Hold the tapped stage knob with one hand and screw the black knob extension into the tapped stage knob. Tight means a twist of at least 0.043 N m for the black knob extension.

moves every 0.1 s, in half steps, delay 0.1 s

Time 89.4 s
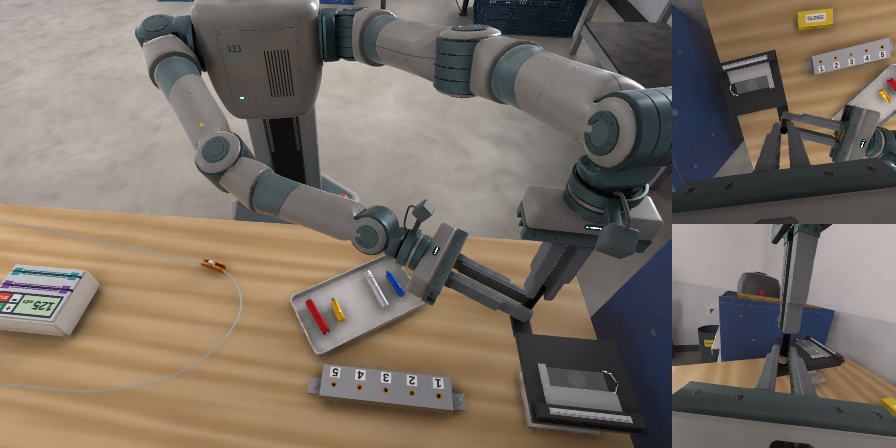C549 R570634319585510448448500415018e441626401 L568623320500600496404502529012e551578404

L496498504501642492500
L496498504501644492500
L496498504501644492500
L496498504499644492500
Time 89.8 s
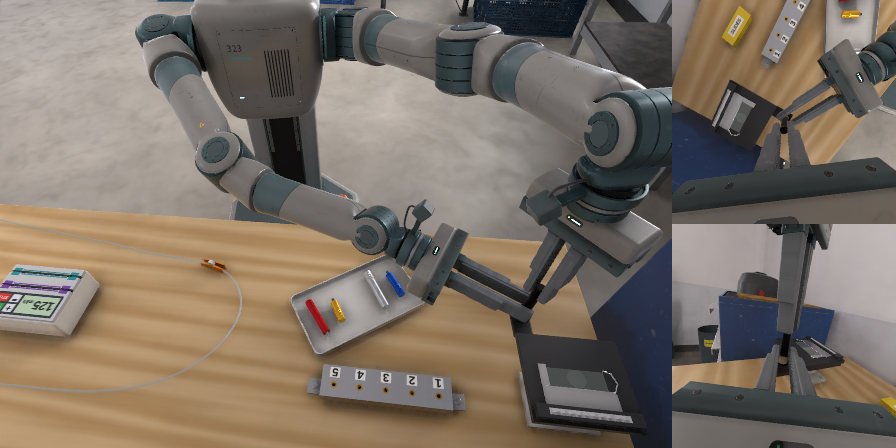C549 R570634319585510448448500415018e441626401 L568623320501600496456504590013e550577404

L498498504499642492500
L498498504499636492500
L498498504500622494500
L496498504500602494500
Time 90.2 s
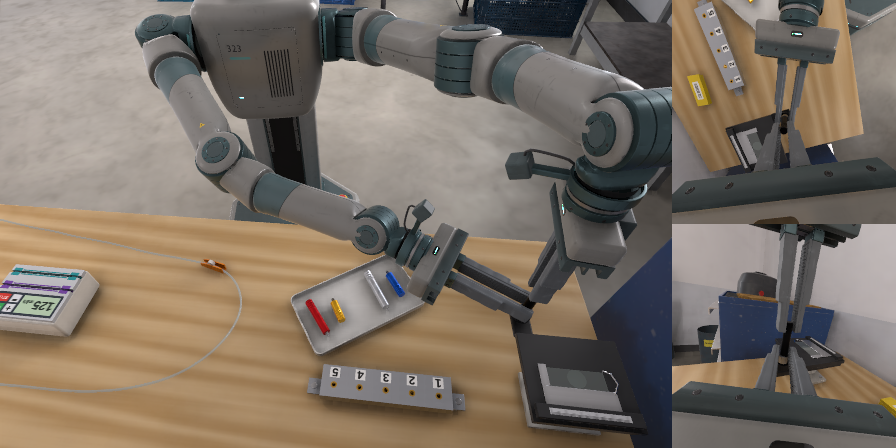C549 R570634319585510448448500415018e441626401 L568623320502600496545503589013e551578404

L496498504500574496500
L496498504500552498500
L496498504500536500500
L496498504500528500500e488496499
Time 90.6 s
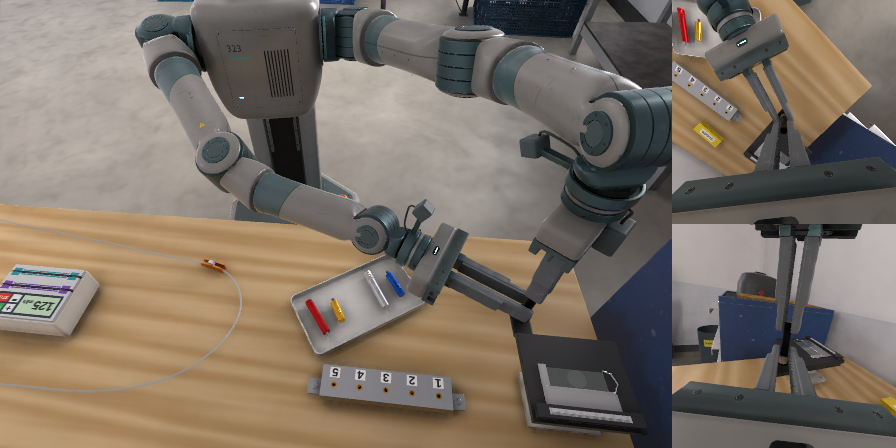C549 R570634319585510448448500415018e441626401 L569623320502600495576502565013e552578404

L496498504500524498500
L496498504498522498500
L496498506498516498500
hold
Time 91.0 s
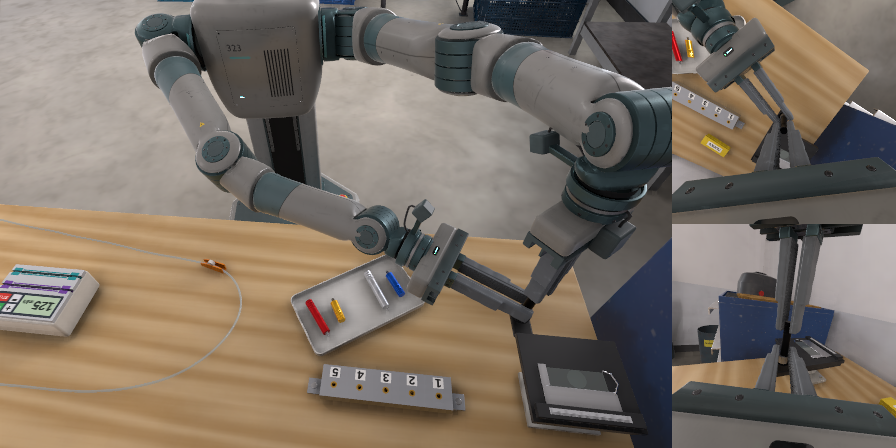C549 R570634319585510448448500415018e441626401 L568623320502600496585501552013e551577404

L496498506
hold
hold
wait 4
R496496504500500500532 L496498506500500502537
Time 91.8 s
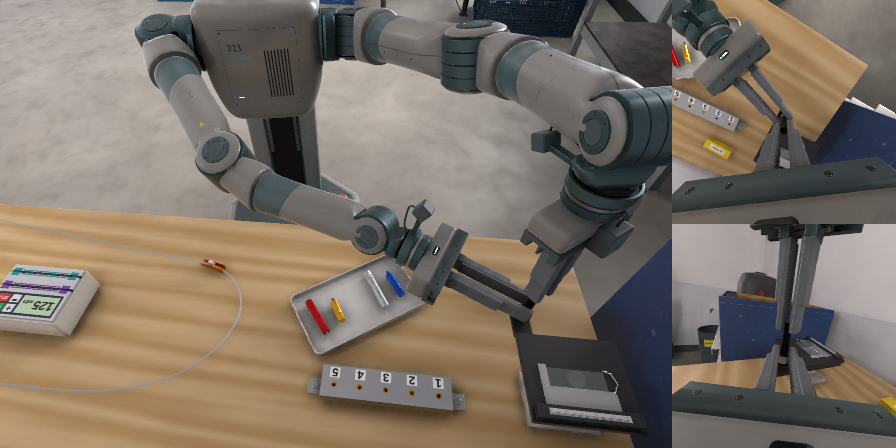C549 R570634319585510448448500415018e441626401 L568623320502600495587501549012e554577405

hold
hold
hold
R493500511 L496494506
